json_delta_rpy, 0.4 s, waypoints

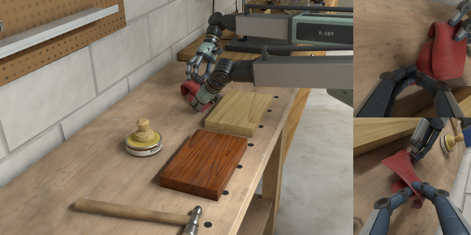R 473 -610 71, 54 39 -75, 78 10 62, 7, tips 0 -5 145, 12 7 147, -12 30 147. L 520 -499 20, 10 -65 -75, -88 -41 24, 0, tips 0 3 143, 12 1 145, -12 3 145. Camera 969 612 615, -28 -84 -47, -94 34 -5

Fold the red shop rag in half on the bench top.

{"right": {"position": {"x": 0.2, "y": -0.3, "z": 0.1}, "rotation": {"roll": -0.1, "pitch": -0.1, "yaw": 0.1}, "grip": 0.00, "thumb": {"thumb_x": 0.0, "thumb_y": 12.8, "thumb_z": -7.0}, "index": {"index_x": 0.0, "index_y": -13.4, "index_z": -5.8}, "middle": {"middle_x": 0.0, "middle_y": -0.7, "middle_z": 0.0}}, "left": {"position": {"x": 0.4, "y": 0.4, "z": -2.2}, "rotation": {"roll": 0.1, "pitch": 0.0, "yaw": 0.0}, "thumb": {"thumb_x": 0.0, "thumb_y": -20.5, "thumb_z": -12.9}, "index": {"index_x": 0.0, "index_y": 17.3, "index_z": -10.2}, "middle": {"middle_x": 0.0, "middle_y": 15.5, "middle_z": -8.8}}}
